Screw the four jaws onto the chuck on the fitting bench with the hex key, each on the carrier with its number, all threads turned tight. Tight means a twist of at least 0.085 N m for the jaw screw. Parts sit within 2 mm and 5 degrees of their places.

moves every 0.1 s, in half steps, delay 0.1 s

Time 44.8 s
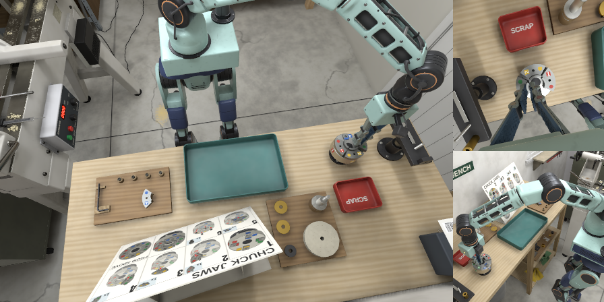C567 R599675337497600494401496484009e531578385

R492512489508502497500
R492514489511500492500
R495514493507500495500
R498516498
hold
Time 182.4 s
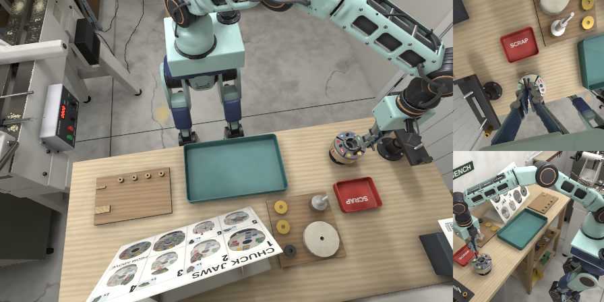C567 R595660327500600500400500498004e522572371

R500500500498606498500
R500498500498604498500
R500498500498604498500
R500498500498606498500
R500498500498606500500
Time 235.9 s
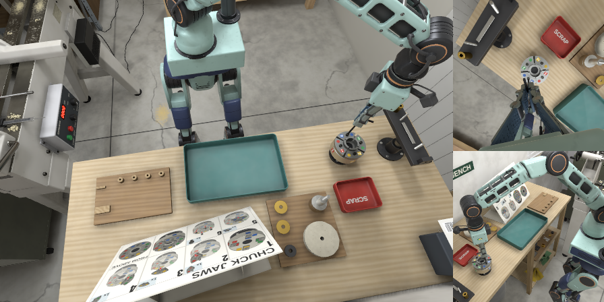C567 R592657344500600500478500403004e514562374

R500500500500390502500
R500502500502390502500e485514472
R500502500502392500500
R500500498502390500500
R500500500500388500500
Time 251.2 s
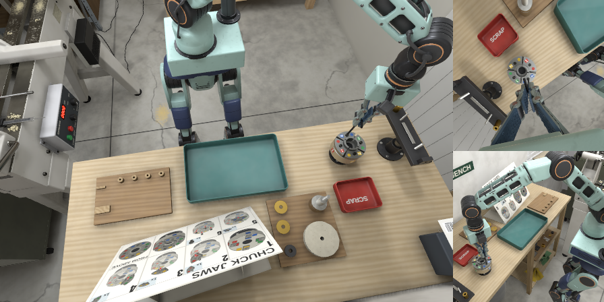C567 R592658344500600500401500515004e519560383

R500500500502396502500
R502502500502398500500
R500500500500398500500
R498500500500398500500
R500500500500398502500
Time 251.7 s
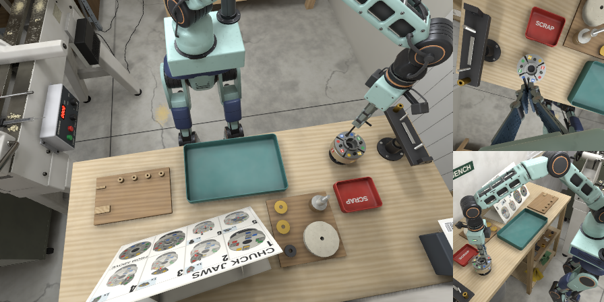C567 R592658344500600500433500426004e516561378

R500500500500404502500e489512473
R500504500502440500500
R500508498502480500500
R500510500
R500512502
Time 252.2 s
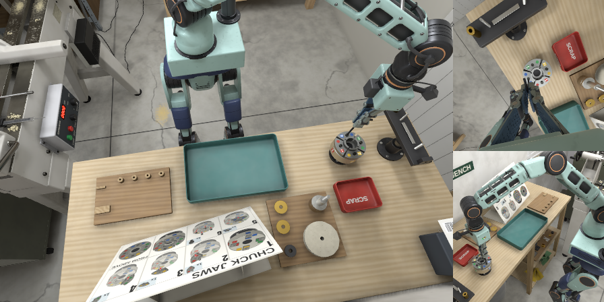C567 R592659344500600501492501400004e514563373

R500508500498500500500
hold
hold
R500502500500542500500
R498502500500584500500
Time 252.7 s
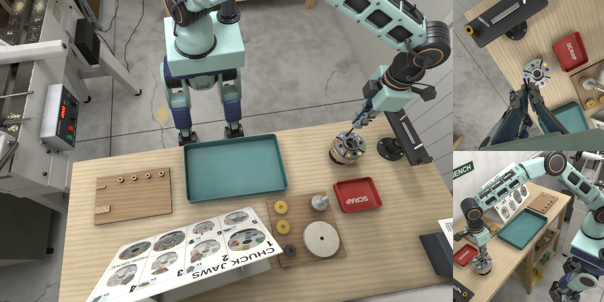C567 R592660344500600500492500400004e514563373

R500502500500598500500
R500502500498598500500
R500502500498598500500
R498502500498598500500
R498500500500598500500
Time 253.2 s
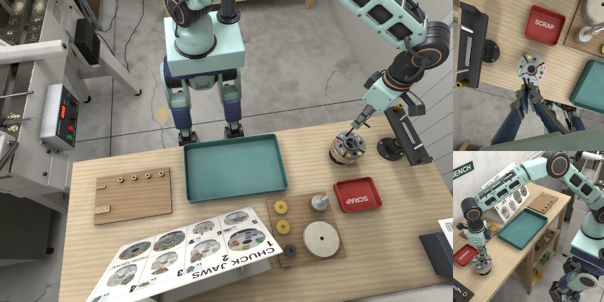C567 R592660344500600500419500442004e517561378

R498500500500598500500
R500500500498598500500
R500500500498600502500
R500500500498598502500
R498498500498590500500
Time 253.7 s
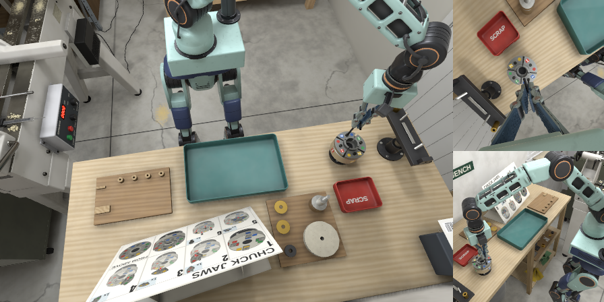C567 R592660344500600501409500541004e521560385

R498492500
R498484500500498500500
R498488500500448502500
R500496500500412502500
R502500500502398502500
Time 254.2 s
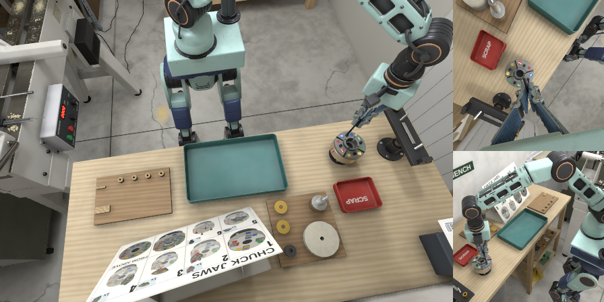C567 R591658344500600500415500552004e521559386

R502500498502398500500
R500500498502398500500
R500500500500398500500
R500500500500396502500
R500500500500396502500e487508472
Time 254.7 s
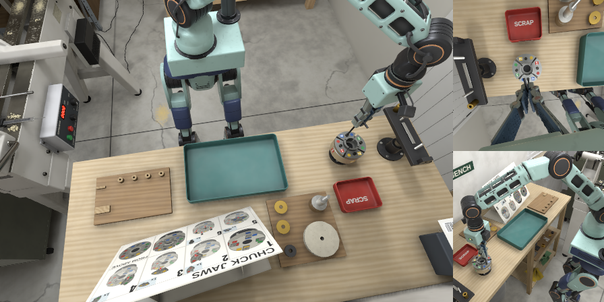C567 R592658344500600500413500450004e517560379

R500500500502396500500
R500500500502398500500
R500500500502398502500
R500500500500398502500
R500500500500396500500
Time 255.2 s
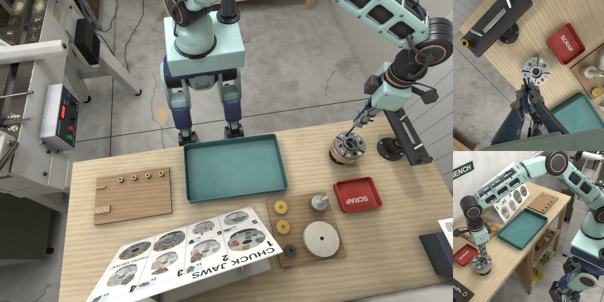C567 R592658344500600500483500401004e514562374

R500502500502396500500
R500502500502398502500
R500502500500404500500
R500504500500440500500
R500508502
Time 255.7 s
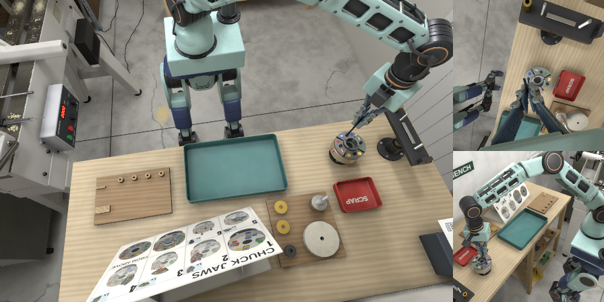C567 R592658344500600500571500430004e511565368

R502510500500498500500
R500510500
R498506500500500500500
hold
hold
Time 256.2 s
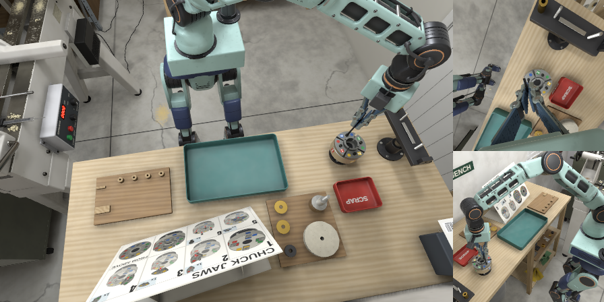C567 R592660344500600500578500437004e511566367

R500502500500534500500
R500502500500570500500
R500502500500582500500
R500502500498584500500
R500502500498582500500
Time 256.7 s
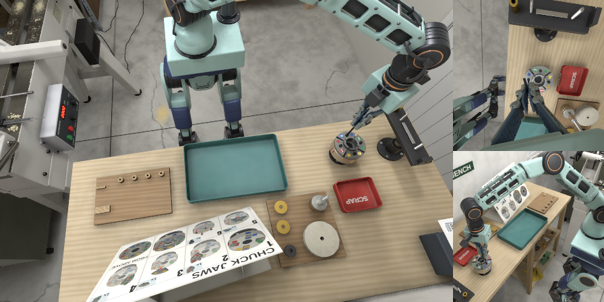C567 R592660344500600500546500411004e513564370

R500502500500576500500
R500502500500548500500
R500502500500520500500
hold
hold
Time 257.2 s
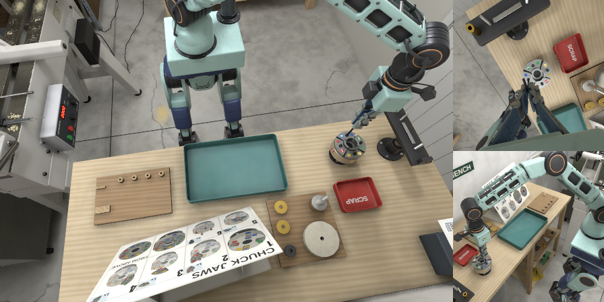C567 R592660344500600500494500400004e514563374

R500502500500476502500e496506489
R500502500500454502524
R498502500500466500500
hold
hold
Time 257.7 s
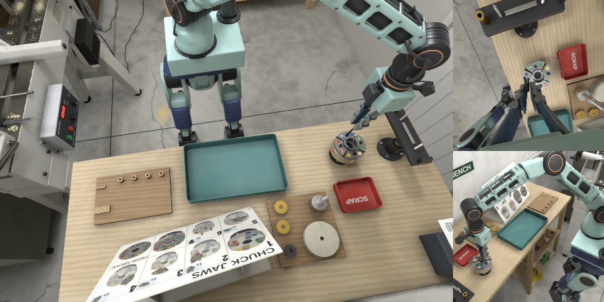C567 R592660344500600500516500401022e513563372

hold
hold
R500498500
R500482500
R500464502500502500500
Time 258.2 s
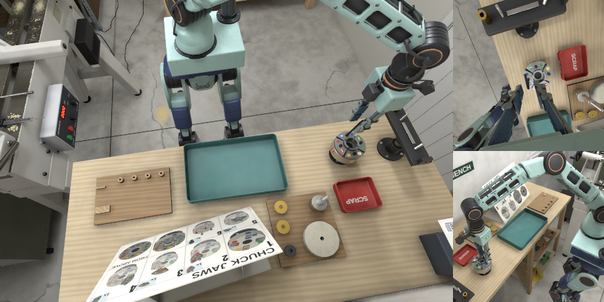C567 R592660344500600500516500401030e513563372

R499454508489520498500
R499452518479540493500
R497464529469558487500
R496480533464568482500
R497494531463572474500
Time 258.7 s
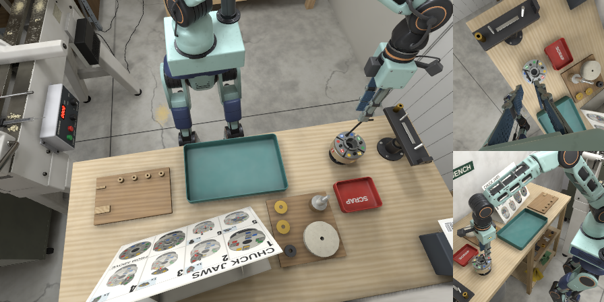C567 R591650348504598481481482403030e510553383

R499500529462570470500
R498508523464564466500
R499514520465558463500
R498522514465552459500
R500530510464548457500
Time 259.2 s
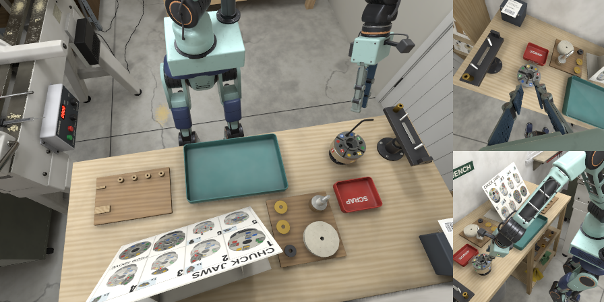C567 R590652355510584446424471442030e512545405

R501538504466544455500e550530552
R502544500466538455500
R502544498469530459500
R504534499476522466500
R502520500484514476500
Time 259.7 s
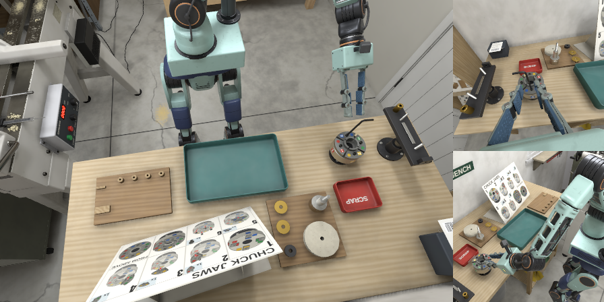C567 R590663355514556418402496481030e528555422

R500508498
R498502498
hold
hold
R498508490502500500500
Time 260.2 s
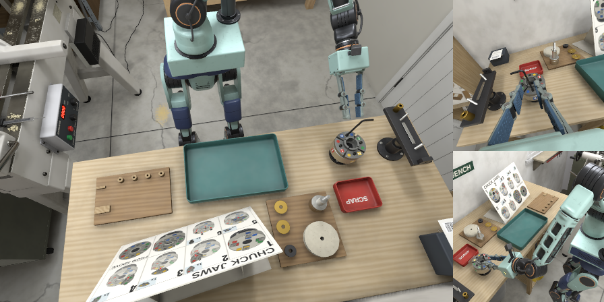C567 R590664355514553416401500484030e530557424

R494516479
R495520472502500502500
R500518476
R502514477
R503512479
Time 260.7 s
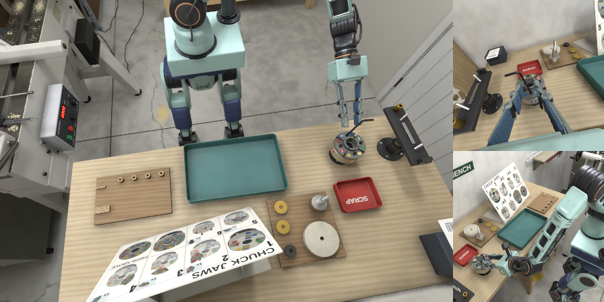C567 R589668349513554417401500484030e531559421

R502508487
hold
R500500500
R500500500500500500470
hold
hold
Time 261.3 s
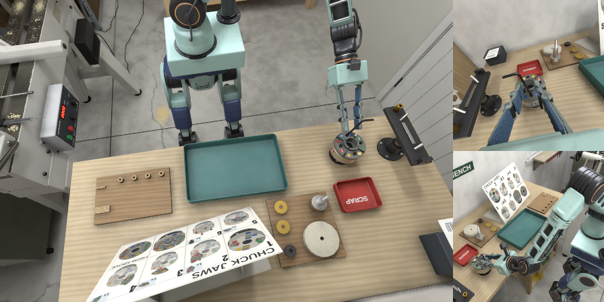C567 R590670347514554417401500484029e533560420

hold
hold
hold
hold
hold
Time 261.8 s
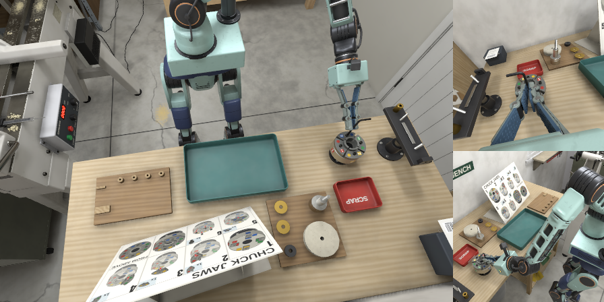C567 R590670347514554417401500484004e533560420

R498478498
R491458497504500499500
R463454484514498500500
R432464469522496500500
R403476454529494501500
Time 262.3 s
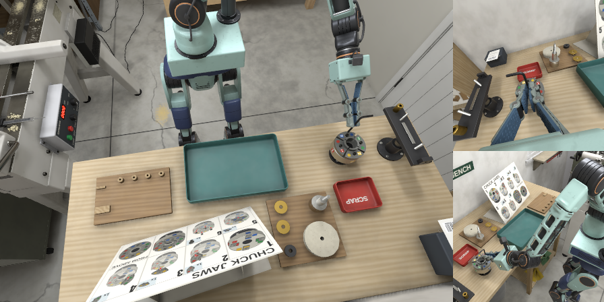C567 R587663346514558420401501483004e526553418

R388486450533494501500
R380492449533494501500
R378496450529494501500
R376498452522496500500
R377498454516498501500
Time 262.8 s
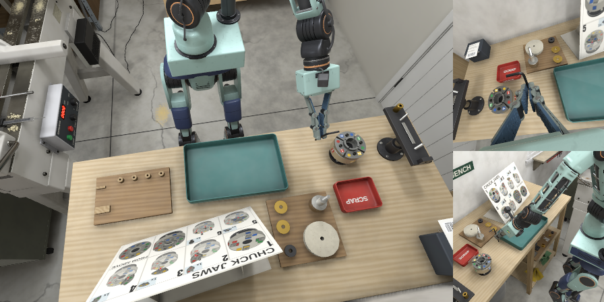C567 R557659333520577439403507477004e498538409

R375498456511500504500
R373498459507502505500
R372500463503502508500
R370500463502504510500
R372502465500504510500
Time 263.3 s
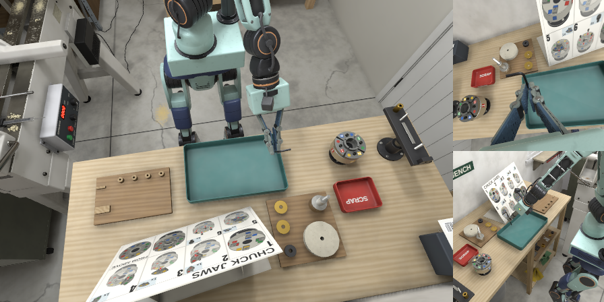C567 R519658321518583447403506478004e479533407

R373504469498504513500
R371502471499506516500
R372504473499506518500
R370506475501506520500
R370508477502508522500
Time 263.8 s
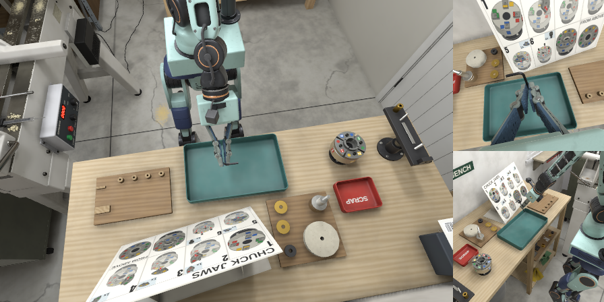C567 R484660313505584446402494482004e473533404

R369510480504508522500
R369514480506508521500
R369516482508508523500
R370518486510508523500
R370520488512510522500
